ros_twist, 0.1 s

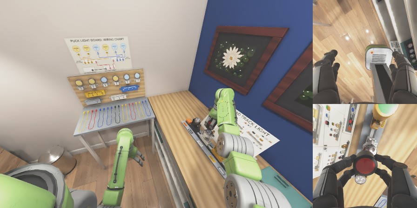R 694 -261 211, 0 -1 -100, -77 63 -1, 39, tips 19 -26 146, 18 29 146, -18 28 146, -18 -26 146. L 390 244 78, 0 0 -100, 0 -100 0, 126, tips 18 74 147, 18 -74 147, -18 -74 147, -18 74 147. Base. Camera 115 16 795, 77 17 -62, 22 -98 0

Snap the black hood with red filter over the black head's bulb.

right_twist: {linear: {x: 0.007, y: 0.010, z: 0.000}, angular: {x: -0.02, y: 0.02, z: 0.00}}
right_gripper: {position: 0.024}
right_thumb: {thumb_x: 0.000, thumb_y: 0.000, thumb_z: 0.000}
right_index: {index_x: 0.000, index_y: 0.000, index_z: 0.000}
right_middle: {middle_x: 0.000, middle_y: 0.000, middle_z: 0.000}
right_ring: {ring_x: 0.000, ring_y: 0.000, ring_z: 0.000}
left_twist: {linear: {x: 0.002, y: 0.009, z: -0.003}, angular: {x: 0.00, y: 0.00, z: 0.00}}
left_gripper: {position: 0.126}
left_thumb: {thumb_x: 0.000, thumb_y: 0.000, thumb_z: 0.000}
left_index: {index_x: 0.000, index_y: 0.000, index_z: 0.000}
left_middle: {middle_x: 0.000, middle_y: 0.000, middle_z: 0.000}
left_ring: {ring_x: 0.000, ring_y: 0.000, ring_z: 0.000}
cmd_vel: {linear: {x: 0.194, y: 0.161}, angular: {z: -0.01}}
